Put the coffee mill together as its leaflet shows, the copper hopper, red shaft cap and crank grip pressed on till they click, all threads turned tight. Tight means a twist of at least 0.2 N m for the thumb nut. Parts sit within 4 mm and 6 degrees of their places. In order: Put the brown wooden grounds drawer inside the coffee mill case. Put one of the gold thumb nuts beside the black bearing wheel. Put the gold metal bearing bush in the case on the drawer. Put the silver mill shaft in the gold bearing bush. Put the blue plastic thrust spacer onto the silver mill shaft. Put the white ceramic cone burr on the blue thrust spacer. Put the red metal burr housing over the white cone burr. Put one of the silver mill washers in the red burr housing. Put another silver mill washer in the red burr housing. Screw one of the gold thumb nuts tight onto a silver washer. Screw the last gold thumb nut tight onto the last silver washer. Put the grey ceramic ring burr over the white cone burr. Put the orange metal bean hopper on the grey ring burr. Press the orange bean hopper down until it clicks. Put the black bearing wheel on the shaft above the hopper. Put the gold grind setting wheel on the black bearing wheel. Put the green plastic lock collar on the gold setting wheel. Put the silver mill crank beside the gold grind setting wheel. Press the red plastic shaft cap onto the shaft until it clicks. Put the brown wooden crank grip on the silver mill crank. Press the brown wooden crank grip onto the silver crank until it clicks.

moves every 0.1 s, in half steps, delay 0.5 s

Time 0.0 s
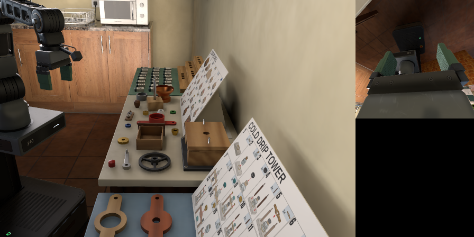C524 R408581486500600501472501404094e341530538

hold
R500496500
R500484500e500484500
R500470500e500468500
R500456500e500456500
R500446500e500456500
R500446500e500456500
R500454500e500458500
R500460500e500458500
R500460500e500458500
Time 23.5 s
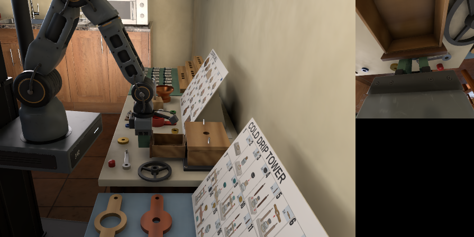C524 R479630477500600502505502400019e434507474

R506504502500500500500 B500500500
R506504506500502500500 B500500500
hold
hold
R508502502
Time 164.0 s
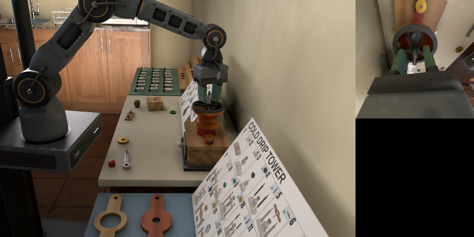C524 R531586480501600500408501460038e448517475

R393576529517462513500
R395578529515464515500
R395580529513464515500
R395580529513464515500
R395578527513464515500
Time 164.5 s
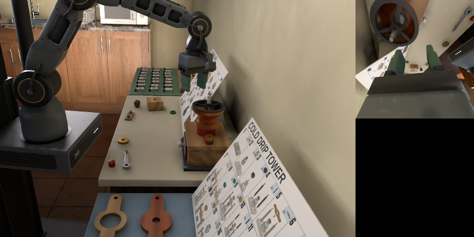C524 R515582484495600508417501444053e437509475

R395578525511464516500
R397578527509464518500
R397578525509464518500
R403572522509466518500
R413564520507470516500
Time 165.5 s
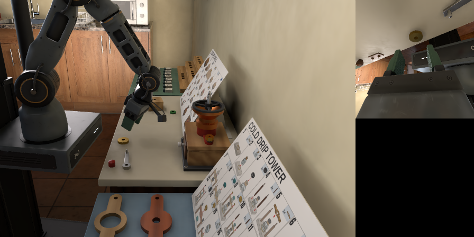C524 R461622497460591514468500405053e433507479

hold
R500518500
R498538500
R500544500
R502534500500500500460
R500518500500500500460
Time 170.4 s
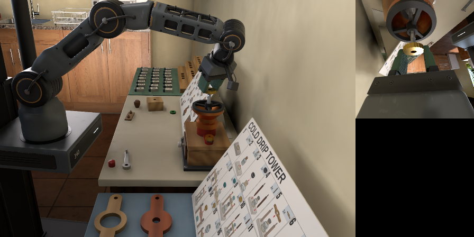C524 R529580483475589539415499447038e457526468

R498514498
hold
hold
hold
R500498500500500500518
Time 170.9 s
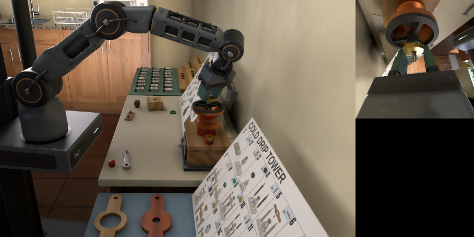C524 R529586482475589539415500447038e458527468

hold
hold
R500500500
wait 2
R500488500
R500466500
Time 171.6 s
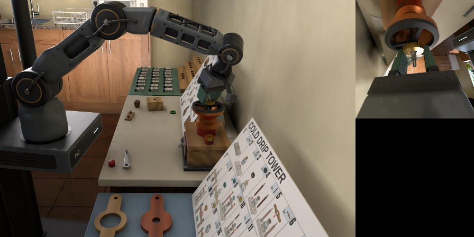C524 R529588482475589539415500447040e458527468

R498446506500498498490
R493434518498496498500
R484454549494490496500
R474496585490482492500
R465532612487474489500
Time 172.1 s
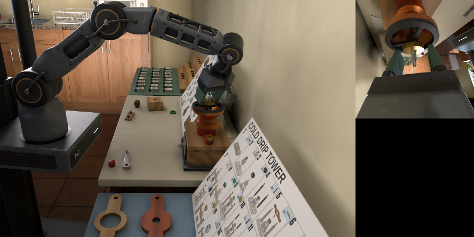C524 R529587482475589539415499447056e458527468

R461542618485472489500
R461544616485472489500
R463544616487474487500
R463544616489474486500
R463542616489474486500
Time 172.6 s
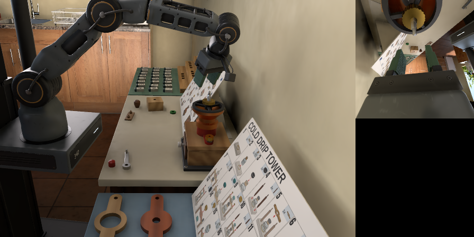C524 R526577492475591533419500441046e454522473

R465544618489474484500
R465544618489472484500
R465548616491474484500
R467554614493474484500
R469566605493476484500
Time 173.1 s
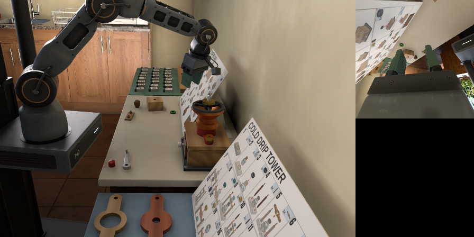C524 R515588522480597516436500423046e448518488

R472582593495478486500
R477598575498484490500
R486604551498490492500
R493594528500494494500
R497570512
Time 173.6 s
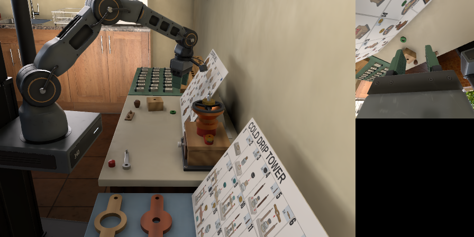C524 R506601552491600504456500410046e445523504

R500542502
R500516500500500500500
hold
hold
R500500498
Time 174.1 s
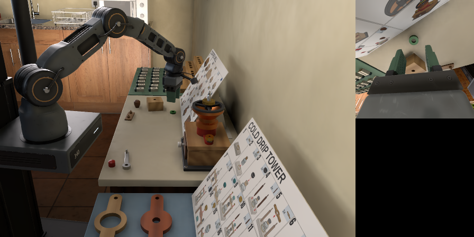C524 R501625570500600500469500405046e446535518

R502512498
R502530498
R502540500
R502538500
R500526500500500500460
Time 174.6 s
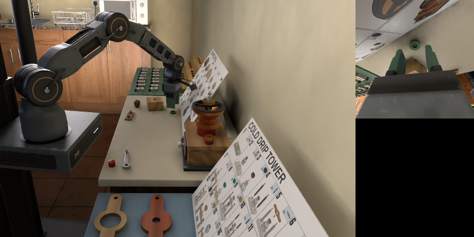C524 R500630570500600500469500405046e447538519

R500514498500500500460
R500504500502500500460
hold
R500500500500500500460
R500500500500500500467
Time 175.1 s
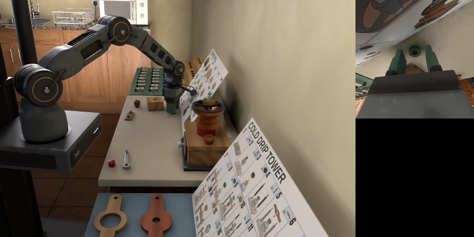C524 R501637570500600500469500405046e449541520

hold
hold
hold
hold
R502476496
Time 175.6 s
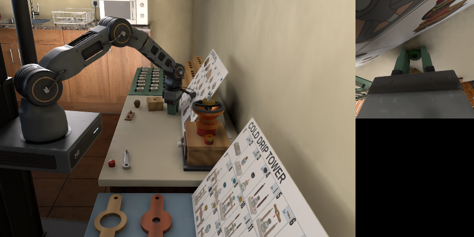C524 R501639570500600500469500405028e449542521

R503452486
R512426461
R521416437
R528412415
R532416400
R535422392
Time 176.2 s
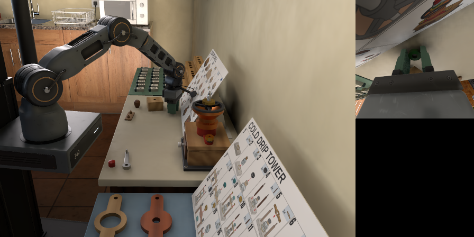C524 R501636569500600501469501405027e449541520

R537428390498500500500
R537430388
R537430388
R537428388
R537430388
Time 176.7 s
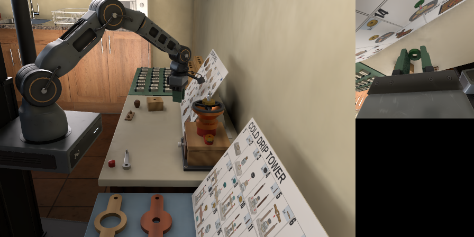C524 R508615550500600501469501405027e447526508

R537428388
R537430388
R537430388
R537432390
R535440392
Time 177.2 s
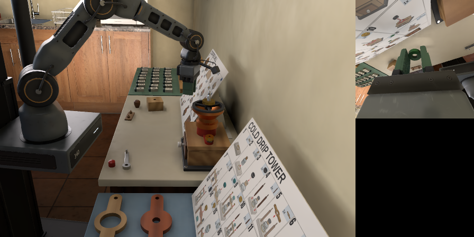C524 R517596522500600501469501405027e444517492

R532454400
R525480425
R516502453
R507510480
hold
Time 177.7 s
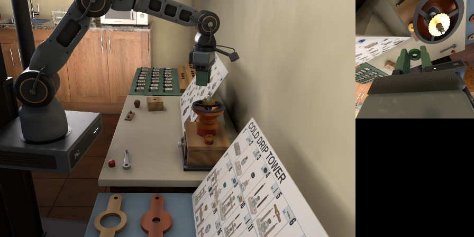C524 R527578493500600501470501405027e444514480

R500500500
hold
R500504502
R496516504
R492528506498500500500
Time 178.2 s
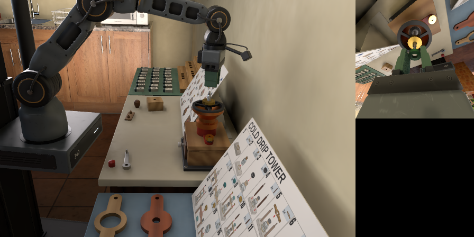C524 R532575479500600501470501405027e447516474

R492534504
R496530502
R500530500
R500530500
R500528498
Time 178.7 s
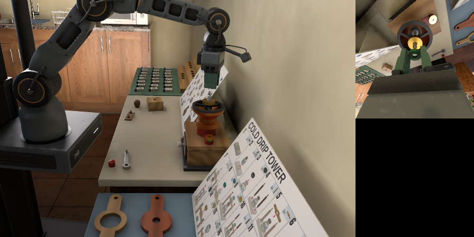C524 R531577479500600500470500405027e447516475

R498524498502500500500
R500516498
R500506500
hold
hold
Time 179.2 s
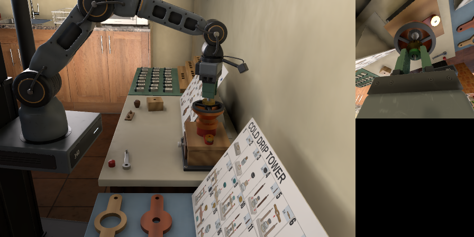C524 R531585480500600500469500405027e448516475

R500500500500500500515
hold
hold
hold
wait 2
R500486500
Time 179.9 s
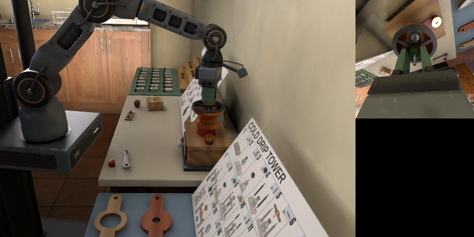C524 R531588480500600500469500405027e448517475

R500464500
R490444496500500500495
R476436491500500502500
R449460482502498504500
R419516472502498508500
R400562466503496512500
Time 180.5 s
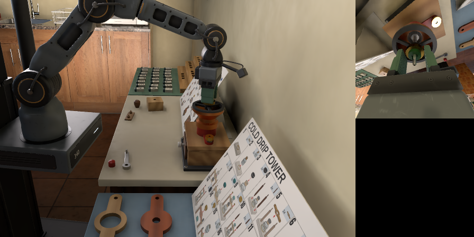C524 R531587480500600500469500405042e448517475

R396580465503496512500
R400582466502496510500
R400584466502496510500
R400584466503496512500
R400584466503496512500
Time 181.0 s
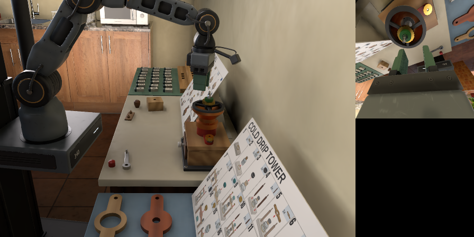C524 R521579476498600501470501405037e439510473

R400584466502498510500
R402582466502498510500
R404580468502496510500
R411576470502496510500
R425562475500496508500
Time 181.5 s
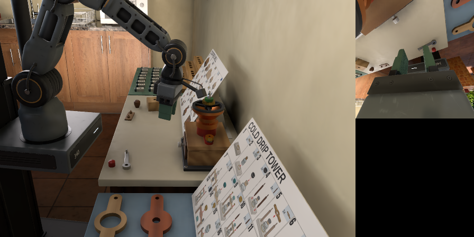C524 R494600467488599504474500403037e429505470

R447544480500498506500
R469524489
R488510497500500502500
hold
R502500500
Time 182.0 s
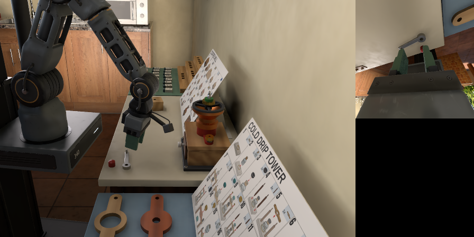C524 R469621458480598506476501403037e429505466

hold
R502510500
R504528504
R504540506
R502540504
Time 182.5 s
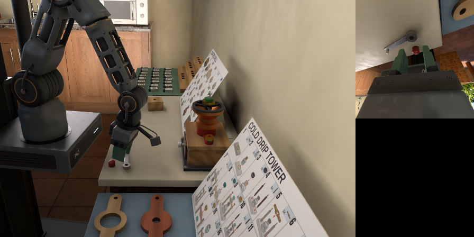C524 R462628456477597506477500403037e431506464

R500528500500500500463
R500514500
hold
hold
hold
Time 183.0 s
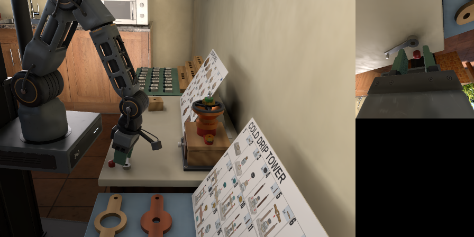C524 R462633456476597506478500403037e436509463

hold
hold
hold
hold
hold
hold
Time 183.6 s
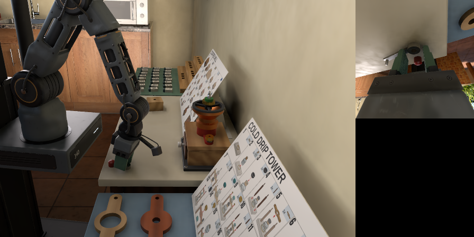C524 R462636456476597506478500403037e439511462

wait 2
R504478500500496500500
R510452502500486500500
R526430507500464500500
R545422514500440500500
R559424517500426500500
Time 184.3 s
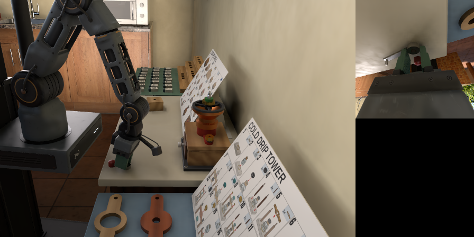C524 R462636456476597506478500403025e439511462

R563432517500420500500
R563440517500418502500
R563444517500418502500
R565448517500418500500
R565450517500418498500
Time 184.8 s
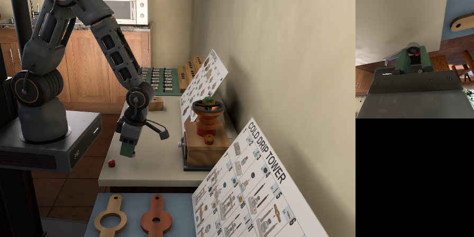C524 R468624458476597500502500400025e431506466

R565450519500418500500
R565450519500418500500
R565450521500418500500
R565450519500418500500
R565450521500418500500
